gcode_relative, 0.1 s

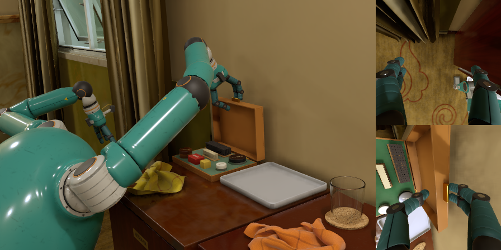R 683 48 208, 56 1 -83, 83 2 56, 37, tips 0 -27 145, 12 27 147, -12 27 147. L 359 421 42, 33 0 -94, 1 -100 0, 126, tips 0 75 145, 12 -74 147, -12 -74 147. Base. Camera -139 -1131 520, 46 85 -26, 87 -50 -7

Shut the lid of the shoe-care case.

T1 G91 G1 X-2.3 Y0.0 Z0.4 A0.1 B0.4 C0.0 S36.4
